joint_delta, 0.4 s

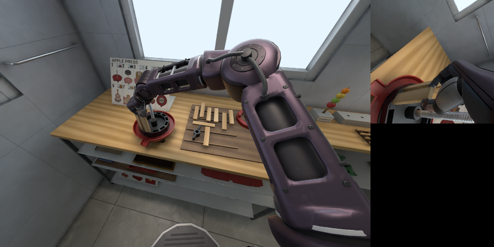R joints 115 -1 -120 78 105 -31 2, 545 168 178, 27 -9 -96, 32 95 0, 12, tips 11 21 105, 13 55 105, 5 37 53, -9 36 47, -18 35 43. Torso joints 601. Base. Camera 133 -4 526, 71 -3 -70, -4 -100 0

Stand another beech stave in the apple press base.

R487517518502516493443488t503510498i501491497m500500501r500500500l500500500 B500500500
